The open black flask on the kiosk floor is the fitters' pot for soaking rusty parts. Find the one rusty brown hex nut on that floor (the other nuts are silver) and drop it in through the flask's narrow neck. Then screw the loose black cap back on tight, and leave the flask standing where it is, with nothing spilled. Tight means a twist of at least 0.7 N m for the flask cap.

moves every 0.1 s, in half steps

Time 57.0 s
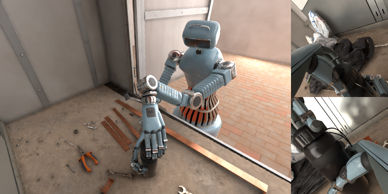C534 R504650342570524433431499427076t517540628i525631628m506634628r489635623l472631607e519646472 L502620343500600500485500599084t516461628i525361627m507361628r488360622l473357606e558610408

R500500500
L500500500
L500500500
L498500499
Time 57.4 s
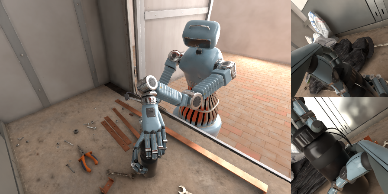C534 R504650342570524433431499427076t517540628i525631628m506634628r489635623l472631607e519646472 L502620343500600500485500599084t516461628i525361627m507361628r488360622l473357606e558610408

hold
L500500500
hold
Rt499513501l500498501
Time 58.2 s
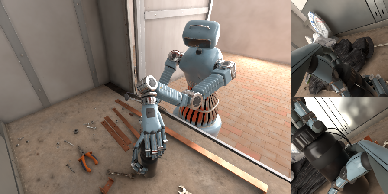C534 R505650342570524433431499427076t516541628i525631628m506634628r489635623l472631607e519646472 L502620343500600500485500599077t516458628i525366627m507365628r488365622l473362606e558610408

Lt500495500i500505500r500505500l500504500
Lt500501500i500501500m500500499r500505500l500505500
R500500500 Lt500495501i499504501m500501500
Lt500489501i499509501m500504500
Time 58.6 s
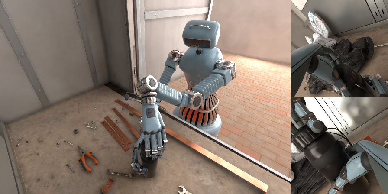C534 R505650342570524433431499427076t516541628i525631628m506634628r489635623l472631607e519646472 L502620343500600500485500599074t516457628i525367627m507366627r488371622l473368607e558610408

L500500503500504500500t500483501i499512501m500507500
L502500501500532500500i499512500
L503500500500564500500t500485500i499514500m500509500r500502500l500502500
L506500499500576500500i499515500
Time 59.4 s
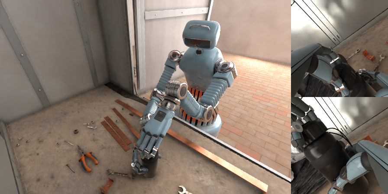C534 R505650342570524433431499428076t516541628i525631628m506634628r489635623l472631607e519646472 L503620343501600500563499577068t516452628i525368628m506366628r489373622l473370607e574625399

L501498498499516502500
hold
hold
hold
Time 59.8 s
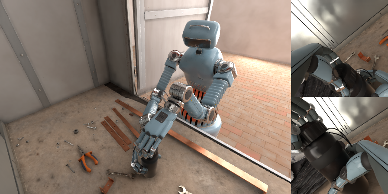C534 R504650342570524433431499428076t516541628i525631628m506634628r489635623l472631607e519646472 L503620343500600500569499573068t516452628i525368628m506367628r489373622l473370607e575626398

L500498500499522502500
R500500500 L503498500499544502500
L504498498499550502500
R499500502 L501498498499552502500
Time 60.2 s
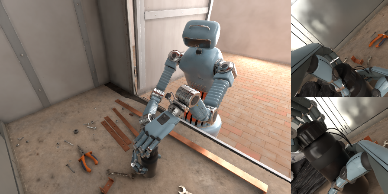C534 R504650342570524433431499428076t516541628i525631628m506634628r489635623l472631607e519646472 L503620343501600500585499553068t516452628i525368628m506366628r489373622l473370607e579624395

L501498498499552502500
L501498498499548502500
L501496498499530502500
R502500501
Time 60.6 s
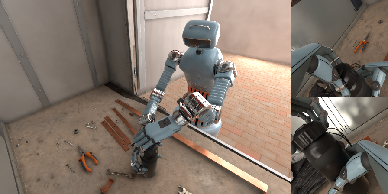C534 R504650342570524433431499428076t516541628i525631628m506634628r489635623l472631607e519646472 L503620343501600500597499523068t516452628i525368628m506366628r489373622l473370607e581619390

hold
R503500500
hold
L500498500499508502500
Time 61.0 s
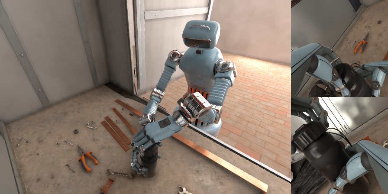C534 R504650342570524433431499428076t516541628i525631628m506634628r489635623l472631607e519646472 L503620343501600500598499522068t516452628i525368628m506366628r489373622l473370607e581619390

L501498498500524500500
L501498498502536501500
L501498498500542503500
L501498498499534502500
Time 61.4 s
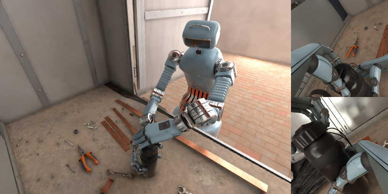C534 R504650342570524433431499428076t516541628i525631628m506634628r489635623l472631607e519646472 L503620342501600500600499498068t516452628i525368628m506366628r489373622l473370607e581611387

L500496500499516502500
hold
hold
hold
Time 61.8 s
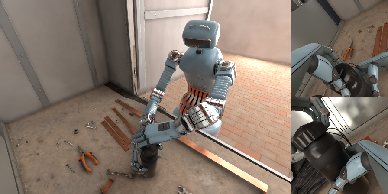C534 R504650342570524433431499428076t516541628i525631628m506634628r489635623l472631607e519646472 L504620342501600500600499491068t516452628i525368628m506367628r489373622l473370607e580608387

Lt500490500i499509500m500505499
L500498500t500498500i500502500m500501500
Lt500502500i500498500m500498500r500498500l500498500
Lt500503500i500496500m500496500r500496500l500496500
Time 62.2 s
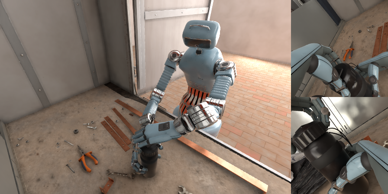C534 R504650342570524433431499428076t516541628i525631628m506634628r489635623l472631607e519646472 L503620342500600500600500491071t516454628i525366627m506365628r489373622l473370607e580608387

Lt500506500i500494500m500494500r500491500l500491500
Lt500507499r500489500l500490500
Lm500498500
L502500501l500496500
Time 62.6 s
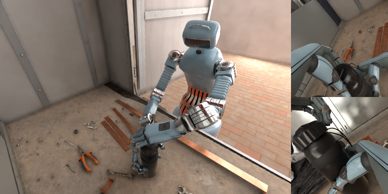C534 R505650342570524433431499427076t516541628i525631628m506634628r489635623l472631607e519646472 L503620342500600500600500491084t516460627i525361628m507360628r488361622l473359607e580608387

L502500501500494500500
L500500500500476500500m500501499
L499500502501454498500
L499500504501430498500
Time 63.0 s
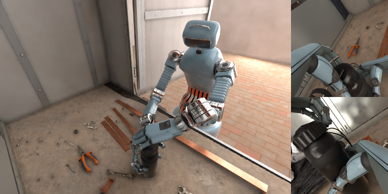C534 R505650342570524433431499427076t516541628i525631628m506634628r489635623l472631607e519646472 L504620342500600500600499510084t516461627i525360628m507361627r488360622l472357607e581615388

L499500504500414500500
L498500503500408500500
L495500504500406500500e458522542
L495500504500406500500
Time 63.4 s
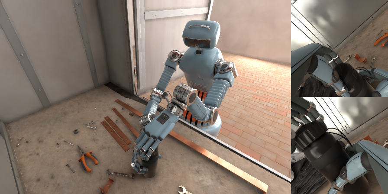C534 R505650342570524433431499427076t516541628i525631628m506634628r489635623l472631607e519646472 L503620343500600501570500571084t516461627i525360628m507361627r488360622l472357607e577625397

L496500502501406498500
R500500500 L496498502500406497500
L496498502500412497500
L497498500500432497500
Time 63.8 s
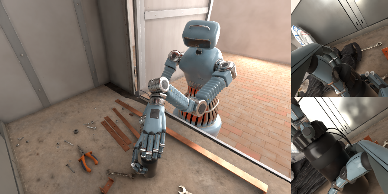C534 R505650342570524433431499427076t516541628i525631628m506634628r489635623l472631607e519646472 L502620343499600501507499600084t516461627i525360628m507361627r488360622l472357607e563617405

L499498502500454497500
L500498500500476497500
R497500500 L500500500
hold
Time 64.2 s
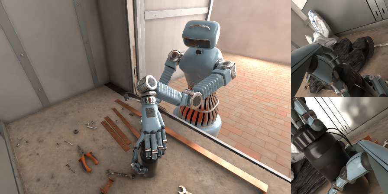C534 R505650342570524433431499427076t516541628i525631628m506634628r489635623l472631607e519646472 L502620343500600500484500599084t516461627i525360628m507361627r488360622l472357607e558609408

hold
R500500500 Lt500499500i500501500m500502500r500501500l500501500
Lt500495500i500505500m500505500r500505500l500504500
Ll500504500
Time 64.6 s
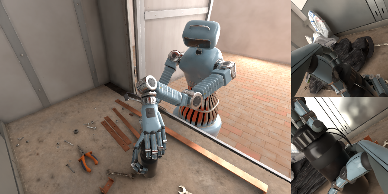C534 R505650342570524433431499427076t516541628i525631628m506634628r489635623l472631607e519646472 L502620343500600500485500599081t516460627i525362627m507363627r488362622l473359607e558610408

Lt500495500i500505500m500505500r500505500l500504499
Lt500495500i500505500m500500501r500505500l500504499
Lt501500500i499500500r500505500l500504500
Lt500495500i499504500m500503500l500505500
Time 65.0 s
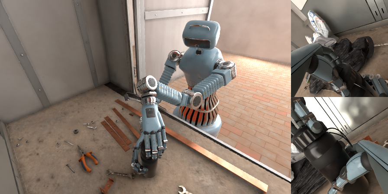C534 R505650342570524433431499427076t516541628i525631628m506634628r489635623l472631607e519646472 L502620343500600500485500599072t516454628i525366627m506364628r489368622l473365606e558610408

Lt500489501i499509501m500507500
Lt500483501i499513501m500508500
L500500500500514500500
L503500500500534500500t500485500i499513501m500509500r500502500l500501500
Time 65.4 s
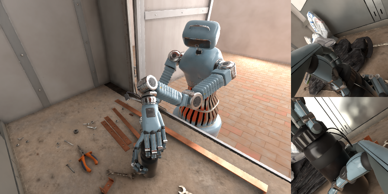C534 R505650342570524433431499427076t516541628i525631628m506634628r489635623l472631607e519646472 L502620343500600500489500599068t516450629i525366628m506365627r489370622l473368606e559611407

L504500498499548502500i499514500
L503500500499552502500m500510499
L503500500500552500500
L504498498498550499500
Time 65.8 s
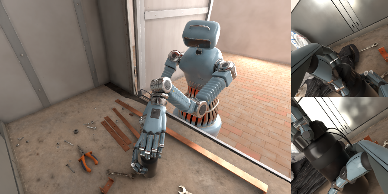C534 R505650342570524433431499428076t516541628i525631628m506634628r489635623l472631607e519646472 L502620344500600501527499596068t516450629i525367628m506366627r489371622l473369606e567621403

L504498498497538500500
L501498498499518502500
L500498500
hold
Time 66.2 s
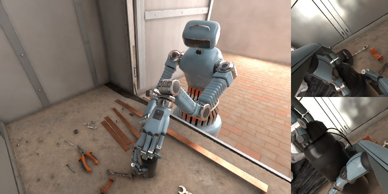C534 R504650342570524432430499428076t516541628i525632628m506634628r489635623l472631607e520646472 L503620343500600501542499591068t517451629i524367627m506366627r489372622l473369606e570624401

hold
L500498500499522502500
L501498498499540502500
L503498500499546502500
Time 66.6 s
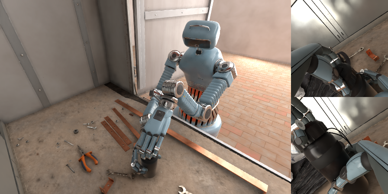C534 R504650342569525432430499428076t516541628i525632628m506634628r489635623l472631607e520646472 L503620343500600501554499584068t518451629i524367627m505366627r489372622l473369606e573625400

L503498500499546502500t497485499i501514500
L500498500499530502500
Lt495486499
hold
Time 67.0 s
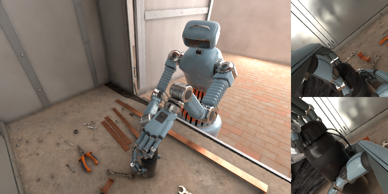C534 R504650342569525431430499429076t516540628i525632628m506634628r489636623l472631607e520646472 L503620343500600501569499573068t519451628i524366627m505366627r489372622l473369606e576625398

L502498501499506502500
hold
R503498502 Lt494486500i500514501
hold
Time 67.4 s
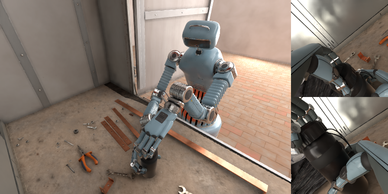C534 R504650342568525431429498429076t516540628i525632628m506634628r489636623l472631607e520646472 L503620343500600500569500572068t518450628i524366627m505366627r489372622l473369606e576626398

Rt500510501i499489500m500494500r501496501l501499500 Lt495489500i500511501m501507500
Rt500504500i499496500m500498500r500498500 L500498503t499496500i500504500m501503500
Rt500499500i500501500m500501500r500501500l500502500 L500498500t502501500i500499500m500499500r500499500l500499500
Rt500497500i500503500m500503500r500504500 L501498498t502503500i500497500m500497500r500497500l500497500
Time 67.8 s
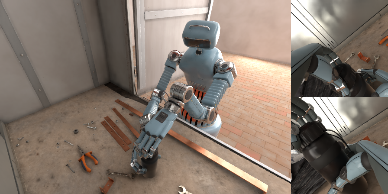C534 R504650342569524432430499428078t516539628i525633627m506635628r489636622l473631607e520646472 L503620343500600500570500572069t517452628i524366627m505365628r489371622l473369606e576626398

Rt500496499i500504500m500505500r500505500 L499498502t501505500i500495500m500495500r500495500l500495500
Rt500491501i500514500m500514499r500514500l499518500 Lt500516499i500486500m500487499r500483500l500484500
Rt500481497i500519499m500517499r500512500l500521498 L500500500t499517500i500490500m501490500r500484500
R502498501t500487498i500515499r500509500l500518496 Lt498515500m501494500r500489500l501492501
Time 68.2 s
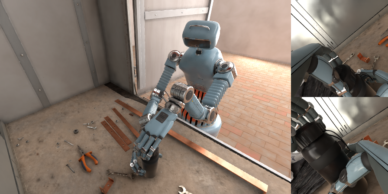C534 R504650342570524433431500428101t516530628i525647628m507648627r489649623l472649607e519646472 L503620343500600500571500571094t518465628i525354628m506354627r488357623l472353606e576626397

Rt500493498i500506500r500506500l501502500 Lt498506500r500496500
Rm500501500r500504500l500501499 Lr500499500l500498500
Rt500501500 Lt500498500
Rt500501500 Lt500498500
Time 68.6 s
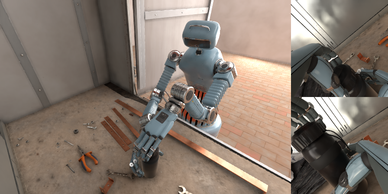C534 R504650342570524433431500427108t516524627i525653628m507653627r489654623l473652606e519646472 L503620343500600500571500571101t516471628i525353628m506353627r488353623l473351606e576626397

Rt500501500 Lt500498500
R498498503 L500492503
R497498505 L500484503
R491500509 L500470503498500499500
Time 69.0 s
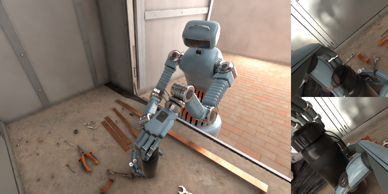C534 R504650343570524433431500427108t516525627i525653628m507653627r489654623l473652606e519646472 L503619343500600500571500571098t516468629i525353628m506353627r488353623l473350606e576625397

R488500514 L503458507496500495500
R484500516 L508448516493502493500
R483500517 L513440524488504489500
R484502516 L514442529486504485500
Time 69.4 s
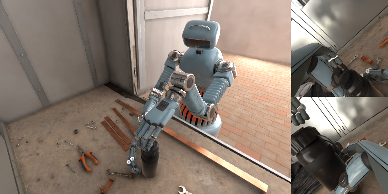C534 R501650346570524433431500427108t516525627i525653628m507653627r489654623l473652606e517647475 L505608346505600494572500570098t516468629i525353628m506353628r488353623l473350606e573618395

R485500514 L513450531486504485500
R490500510 L511464522488504489500
R494500508 L508476516493502493500
L506488509496500495500
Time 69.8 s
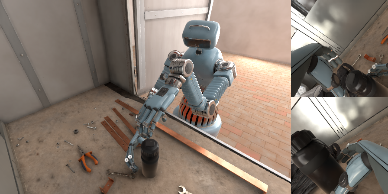C534 R498650348570524433431500427108t516525627i525653628m507653627r489654623l473652606e515647477 L508600351513598485573500568098t516468629i525353628m506353628r488353623l473350606e572614395

R499498502
L500498500
hold
hold
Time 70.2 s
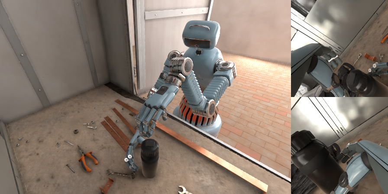C534 R498650348570524433431500427108t516525627i525653628m507653627r489654623l473652606e515647477 L508599351514598485573500568098t516468629i525353628m506353628r488353623l473350606e572613394

hold
L502498501
hold
hold
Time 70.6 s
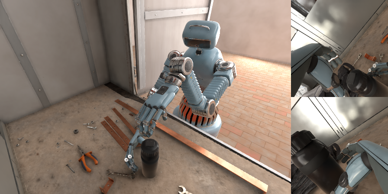C534 R498650348570524433431500427108t516525627i525653628m507653627r489654623l473652606e515647477 L508599351514598485573500568098t516468629i525353628m506353628r488353623l473350606e572613394

hold
hold
hold
R493498507
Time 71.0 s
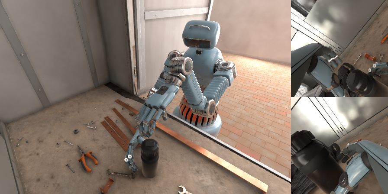C534 R498650348570524433431500427108t516525627i525653628m507653627r489654623l473652606e515647477 L508599351514598485573500568098t516468629i525353628m506353628r488353623l473350606e572613394

R484498516
R473496528
R464494538
R451490549
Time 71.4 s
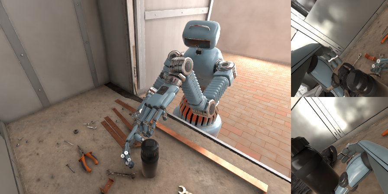C534 R492650354570524433431500428108t516525627i525653628m507653627r489654623l473652606e511648482 L508599351514598485573500568098t516468629i525353628m506353628r488353623l473350606e572613394

R443482553
R447478551 L502498501
R457474543
R471478531
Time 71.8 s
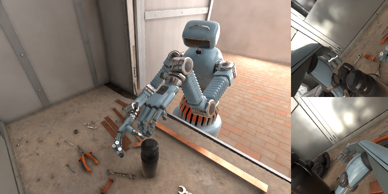C534 R481645365570524433431500428108t516525627i525653628m507653627r489654623l473652606e505647491 L508599351514598485573500568098t516468629i525353628m506353628r488353623l473350606e572613394

R482484519
R491490509
hold
hold
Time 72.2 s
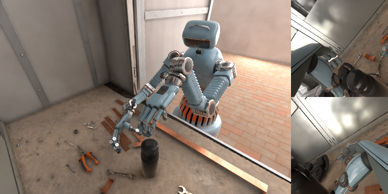C534 R478643367570524433431500427108t516525627i525653628m507653627r489654623l473652606e503647493 L508599351514598485573500568098t516468629i525353628m506353628r488353623l473350606e572613394

hold
hold
hold
hold
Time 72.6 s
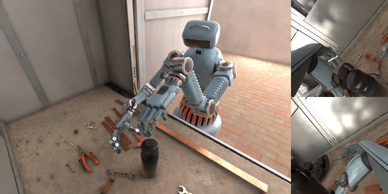C534 R478643367570524433431500427108t516525627i525653628m507653627r489654623l473652606e503647492 L508599351514598485573500568098t516468629i525353628m506353628r488353623l473350606e572613394

hold
hold
hold
hold
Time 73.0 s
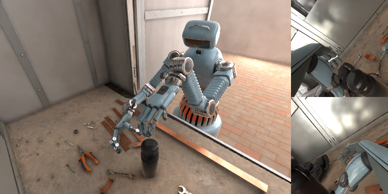C534 R478643367570524433431500427108t516525627i525653628m507653627r489654623l473652606e503647492 L508599351514598485573500568098t516468629i525353628m506353628r488353623l473350606e572613394

hold
hold
hold
hold
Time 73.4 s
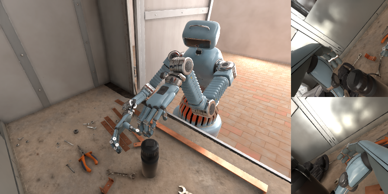C534 R478643367570524433431500427108t516525627i525653628m507653627r489654623l473652606e503647492 L508599351514598485573500568098t516468629i525353628m506353628r488353623l473350606e572613394

hold
hold
hold
hold
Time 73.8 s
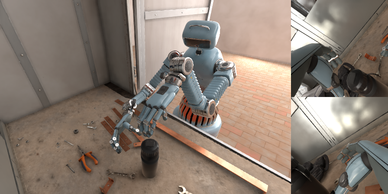C534 R478643367570524433431500427108t516525627i525653628m507653627r489654623l473652606e503647492 L508599351514598485573500568098t516468629i525353628m506353628r488353623l473350606e572613394

hold
hold
hold
hold
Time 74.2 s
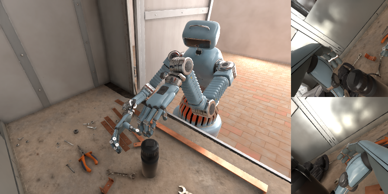C534 R478643367570524433431500427108t516525627i525653628m507653627r489654623l473652606e503647492 L508599351514598485573500568098t516468629i525353628m506353628r488353623l473350606e572613394

hold
hold
hold
hold
